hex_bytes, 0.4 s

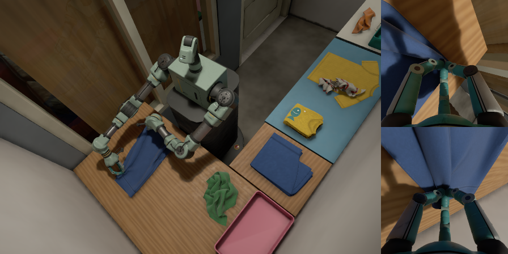R -681 1389 429, 30 83 -48, 29 -56 -78, 0, tips 0 -7 147, 6 6 147, -7 5 144. L -518 1389 771, -43 81 40, -54 -59 60, 2, tips 0 7 146, 10 -3 144, -7 -6 147. Base. Camera 2204, -14 88 45, 99 16 0

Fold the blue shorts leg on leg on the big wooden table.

80D7FE8037F981D80EF4D8006DA8A291B8A38EB6F98958CF8037F87F27F481180BFC180090E8A18F376E8C86ED7668E9800800800
